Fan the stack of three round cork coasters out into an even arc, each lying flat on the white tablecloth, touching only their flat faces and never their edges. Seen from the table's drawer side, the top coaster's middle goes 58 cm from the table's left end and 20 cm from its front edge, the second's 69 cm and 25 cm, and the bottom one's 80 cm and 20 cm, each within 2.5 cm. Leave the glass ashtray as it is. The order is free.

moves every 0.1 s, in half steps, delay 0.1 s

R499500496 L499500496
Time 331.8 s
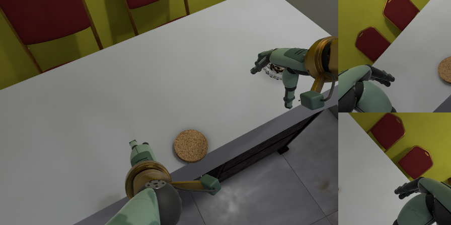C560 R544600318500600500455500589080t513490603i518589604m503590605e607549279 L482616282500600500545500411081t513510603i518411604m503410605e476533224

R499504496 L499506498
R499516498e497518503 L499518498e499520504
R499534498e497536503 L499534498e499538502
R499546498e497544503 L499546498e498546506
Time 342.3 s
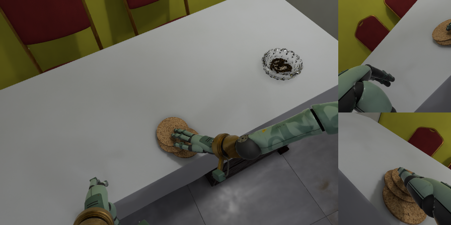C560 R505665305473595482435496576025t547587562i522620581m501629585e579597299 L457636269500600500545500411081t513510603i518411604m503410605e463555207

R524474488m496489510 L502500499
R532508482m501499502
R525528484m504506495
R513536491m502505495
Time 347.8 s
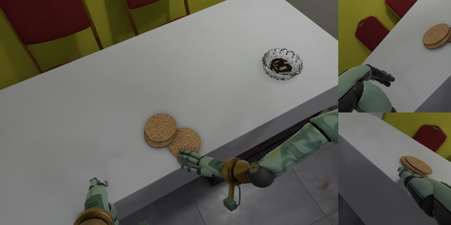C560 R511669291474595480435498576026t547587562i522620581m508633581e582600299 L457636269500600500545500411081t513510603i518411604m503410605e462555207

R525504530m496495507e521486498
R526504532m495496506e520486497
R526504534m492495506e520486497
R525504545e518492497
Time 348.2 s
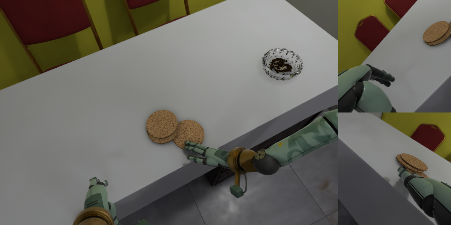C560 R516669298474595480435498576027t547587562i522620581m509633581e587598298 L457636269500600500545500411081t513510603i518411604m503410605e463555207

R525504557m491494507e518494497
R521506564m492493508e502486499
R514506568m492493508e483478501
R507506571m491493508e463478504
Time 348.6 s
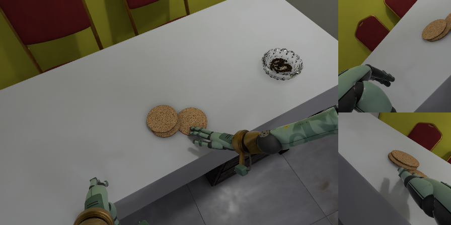C560 R519669312474595480435498576026t547587562i522620581m508632582e589596297 L457636269500600500545500411081t513510603i518411604m503410605e463555207

R502506573m491493508e449476504
R502508573m490492509
R502508571m490492509
R501506561m489491510
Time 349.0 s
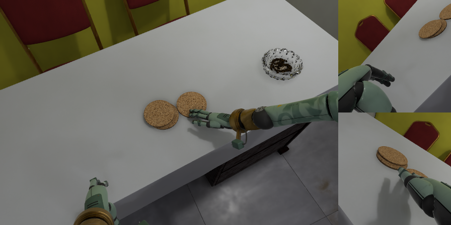C560 R519669328474595481435498576026t547587562i522620581m507632581e579592298 L457636269500600500545500411081t513510603i518411604m503410605e463555208

R501506546m489490510
R504506524m489489511
Rm490489511
hold
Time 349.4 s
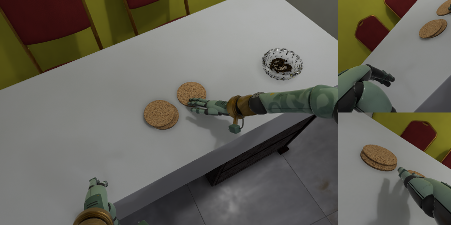C560 R518669334474595481435497576026t547587562i522620581m503631583e573592298 L457636269500600500545500411081t513510603i518411604m503410605e463555208

Rm491489511
Rm492488512
R504510495m493487512
Rm494488512
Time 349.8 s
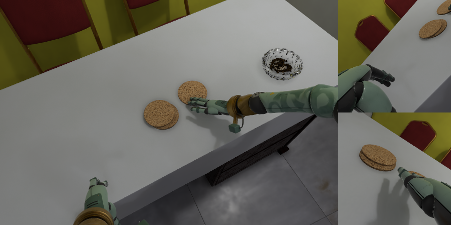C560 R519669335474595482435497576026t547587562i522620581m501631583e573592298 L457636269500600500545500411081t513510603i518411604m503410605e463555207

Rm495488511
Rm496487512
hold
Rm497487512
Rm497487512
R504504493m497487512
R505474491m497487513
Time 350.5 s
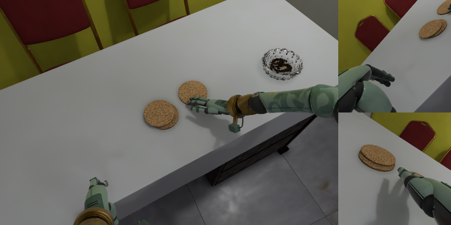C560 R519668335474595482436497577025t547587562i522620581m502629585e573591298 L457636269500600500545500411081t513510603i518411604m503410605e463555207

R497446489
R473440480m499490508e466446480
R446450470m503503497
R429472463m504509492
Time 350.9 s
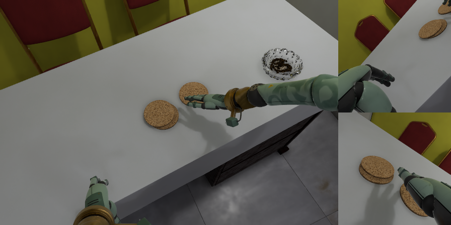C560 R512657332475595479436500577018t547587562i522620581m500616597e567580294 L457636269500600500545500411081t513510603i518411604m503410605e463555207

R425496464m504510491
R437516472m502508492
R456526479
R481518488
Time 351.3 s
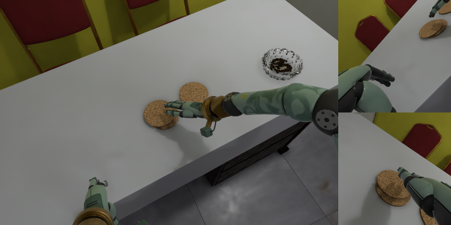C560 R498659326476595479436500577024t547587562i522620581m503628587e556582291 L457636269500600500545500411081t513510603i518411604m503410605e463555207

hold
hold
hold
hold
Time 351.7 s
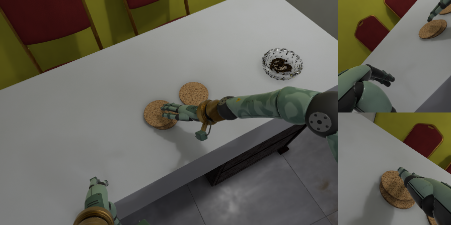C560 R497660325475595479436500577024t547587562i522620581m503629586e556583291 L457636269500600500545500411081t513510603i518411604m503410605e463555207

hold
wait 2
R504522495
R504542495
R503542497
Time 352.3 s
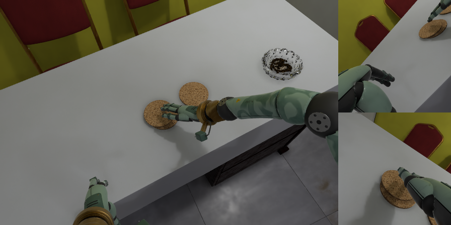C560 R497663325475595479436500577025t547587562i522620581m503629586e556587292 L457636269500600500545500411081t513510603i518411604m503410605e463555207

R501532496
R498520493
R492514491m498497504
R488510490m497496505
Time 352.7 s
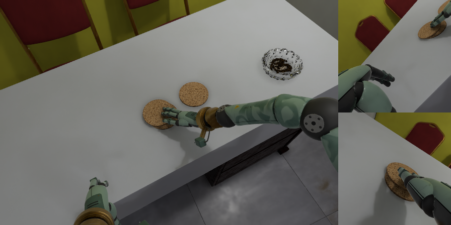C560 R496668325474595481436498577027t547587562i522620581m505634579e556591293 L457635269500600500545500411081t513510603i518411604m503410605e462555207

R489508488
R487506488m498494508
R487506486m499493509
R490506485m499492511
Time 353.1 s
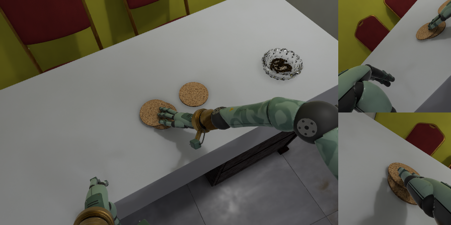C560 R493668324474595481436498577028t547587562i522620581m504635577e553592292 L457636269500600500545500411081t513510603i518411604m503410605e463555207

R490506485m499491511
R491506487m499491511
R491506487m499489513
R489508487m498487514
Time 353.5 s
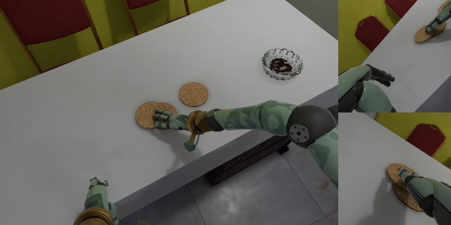C560 R490668323474595481436498577027t547587562i522620581m504633580e550592290 L457636269500600500545500411081t513510603i518411604m503410605e462555207

R489508487m498486515
R492510485m497488513
R492510485m497488513
R492510485m497487513
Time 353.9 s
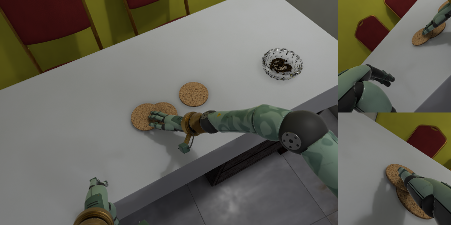C560 R486668322474595482436497577026t547587562i522620581m505631582e546593288 L457636269500600500545500411081t513510603i518411604m503410605e462555207

R492510485m496486514
R494510486m496486514
R496512484m496485514
R500512485
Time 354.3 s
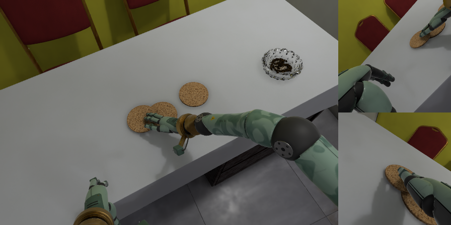C560 R483668321474595482436497577025t547587562i522620581m505630584e543593286 L457636269500600500545500411081t513510603i518411604m503410605e462555207

Rm496485514
Rm497485514
hold
Rm497485514
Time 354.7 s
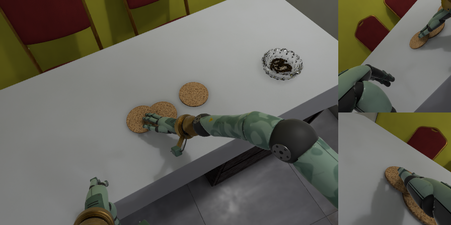C560 R482667321473595483436496577025t547587562i522620581m504630584e543593286 L457636269500600500545500411081t513510603i518411604m503410605e462555208

hold
R502514486m497484515
R496514484
R492510483
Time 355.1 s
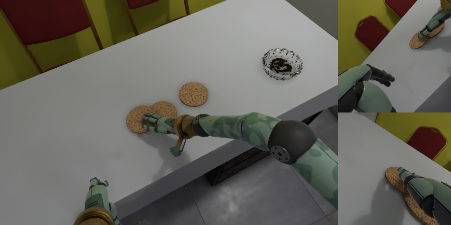C560 R481667320473595483437496577025t547587562i522620581m502630585e543593285 L457636269500600500545500411081t513510603i518411604m503410605e462555208

R490510483
R491508481
R491506481m500485513
R492508483m501485513
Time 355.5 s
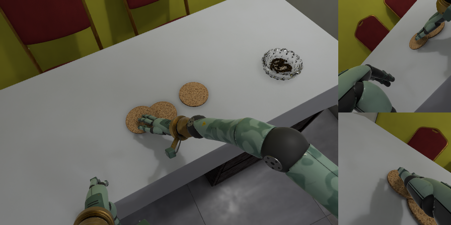C560 R478667319473595482437497577024t547587562i522620581m501628587e538594282 L457636269500600500545500411081t513510603i518411604m503410605e462555208

R492510483m502486512
R493510481m502487511
R492510483m501488510
R494510486m500489510e491516493
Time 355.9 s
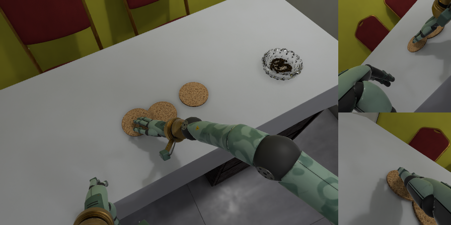C560 R475667318474595482436497577023t547587562i522620581m505626589e535596279 L457636269500600500545500411081t513510603i518411604m503410605e462555207

R494510484m498490509
R499508487
Rm497490509
hold
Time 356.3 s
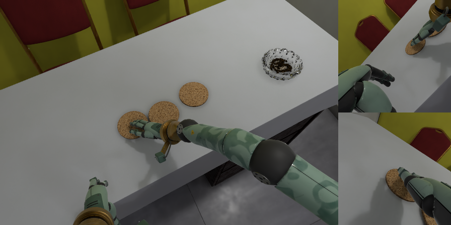C560 R473667317474595481436497577023t547587562i522620581m505625590e535597278 L457636269500600500545500411081t513510603i518411604m503410605e463555207

Rm497494505
Rm496495505
R510502495m496493506
R514470494m496494506
R524440495m496496504
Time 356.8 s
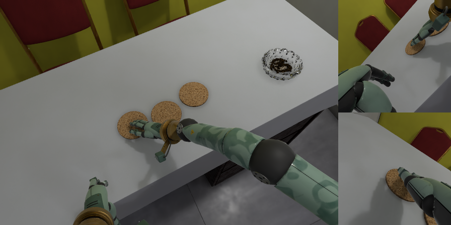C560 R473666316474595481436498577022t547587562i522620581m504624591e535596278 L457636269500600500545500411081t513510603i518411604m503410605e463555207

R555444497m499502498
R587466494m502507492
R602486492m502507492
R600502491
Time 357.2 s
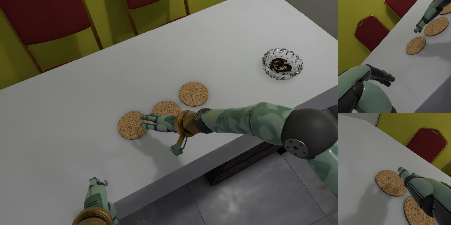C560 R488656316475595480436499577023t547587562i522620581m503626588e551579287 L457636269500600500545500411081t513510603i518411604m503410605e463555207

R579522492m501503497e587516546
R554538493e552532529
R528530496e523526515
hold
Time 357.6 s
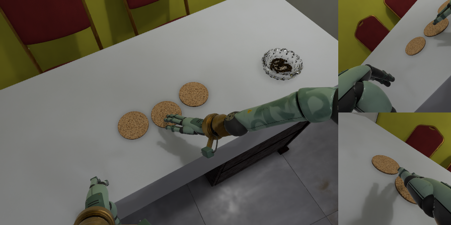C560 R501661315475595479436500577025t547587562i522620581m504629585e567584295 L457636269500600500545500411081t513510603i518411604m503410605e463555207

hold
hold
R504522499
R504540499
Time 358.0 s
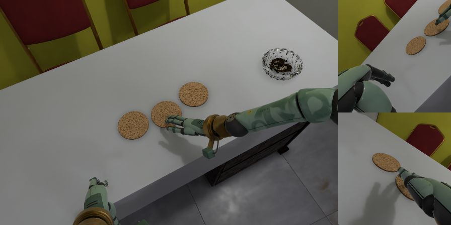C560 R501663315475595479436500576025t547587562i522620581m504629585e567586295 L457636269500600500545500411081t513510603i518411604m503410605e463555207

R504540499
R501530502
R495518517
R486512533m497497503
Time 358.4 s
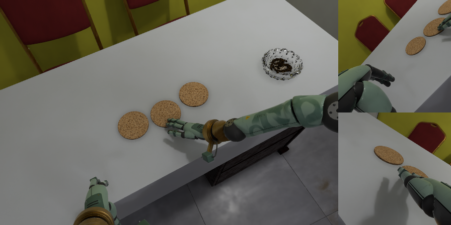C560 R500669317475595480436499576026t547587562i522620581m507632581e566592297 L457635269500600500545500411081t513510603i518411604m503410605e463555207

R480510548m496497504
R477508558
R478504554m495495507
R482502541
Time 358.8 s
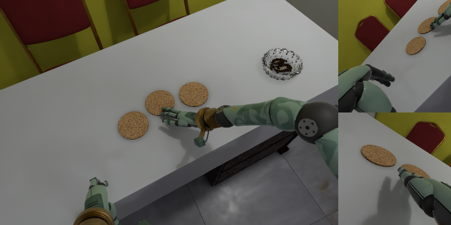C560 R495670329474595480435499576027t547587562i522620581m507634578e552595292 L457636269500600500545500411081t513510603i518411604m503410605e463555207

R491500518m494493509
R499502502m494493509
Rm493492510
Rm493491510
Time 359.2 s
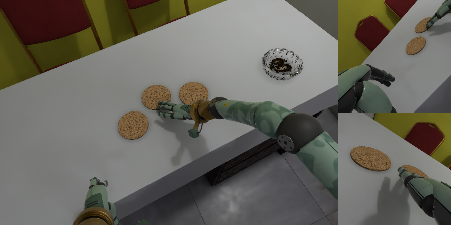C560 R493669332474595481435498576026t547587562i522620581m506632581e549597290 L457636269500600500545500411081t513510603i518411604m503410605e463555207

Rm493490511
R506502495m493489512
R508474494e502474499
R511442491m493489511
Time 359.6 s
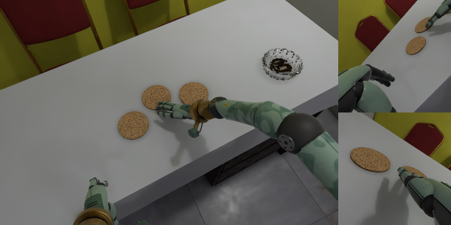C560 R493667332474595481435498576024t547587562i522620581m502627588e550595290 L457636269500600500545500411081t513510603i518411604m503410605e463555207

R524426480m496492507
R541426466m503503497
R556438451m505507494
R565452446m505507493
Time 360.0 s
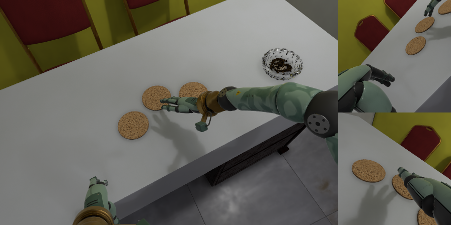C560 R501652326475595480436499577022t547587562i522620581m501624591e559576289 L457636269500600500545500411081t513510603i518411604m503410605e463555207

R568460445m503504495
R566462444m501502497
R564462445
R561464447
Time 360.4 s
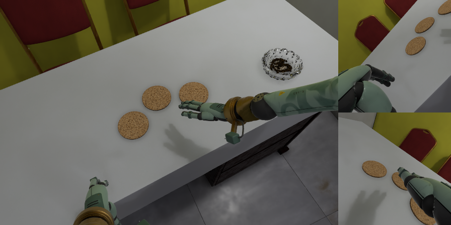C560 R515643314475595480436499577024t547587562i522620581m504628586e577565286 L457636269500600500545500411081t513510603i518411604m503410605e463555207

R550470456
R537480467
R520490483
hold
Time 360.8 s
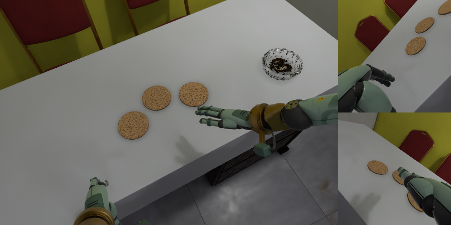C560 R523638308475595480436499577025t547587562i522620581m504629586e585561282 L457636269500600500545500411081t513510603i518411604m503410605e463555207

R501502498
hold
hold
hold
hold
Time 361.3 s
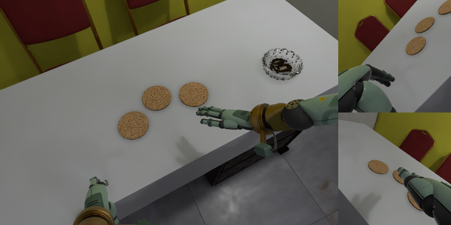C560 R523638307475595479436500577025t547587562i522620581m504629586e586560281 L457636269500600500545500411081t513510603i518411604m503410605e463555207

hold
hold
hold
hold
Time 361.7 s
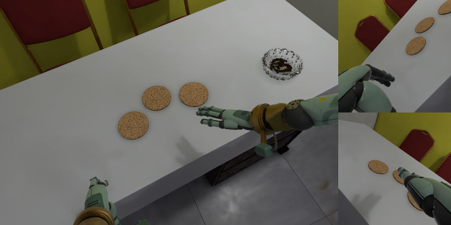C560 R523638307475595479436500577025t547587562i522620581m504629586e586560281 L457636269500600500545500411081t513510603i518411604m503410605e463555207

hold
hold
hold
hold
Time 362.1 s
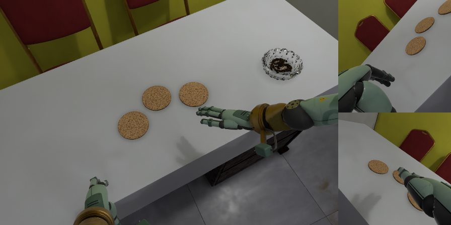C560 R523638307475595479436500577025t547587562i522620581m504629586e586560281 L457636269500600500545500411081t513510603i518411604m503410605e463555207

done
